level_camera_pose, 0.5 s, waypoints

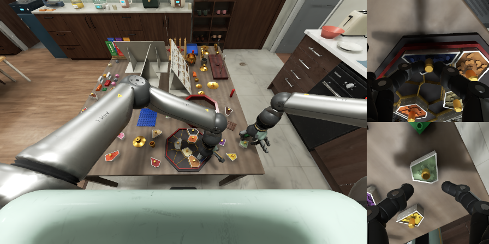R 375 652 309, 3 100 -2, 87 -3 -50, 37, tips 0 -28 145, 23 103 129, 0 26 147, -23 100 131. L 117 670 231, 1 100 1, -79 2 -62, 8, tips 0 15 144, 23 -81 144, 0 -11 146, -23 -81 144. Base. Head 0 56. Camera 727, 0 83 56, 100 0 0
R594663327503600498587497450037t500500500i500500500m500500500r500500500 L529668308501600501421502438008t500500500i500500500m500500500r500500500 B500500500 E500500

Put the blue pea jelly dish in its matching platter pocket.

R594666329503600498587497450026t500505500m500494499r500503497 L529668308502600501421502438000t500501500i500499500m500499500r500499500 E501499
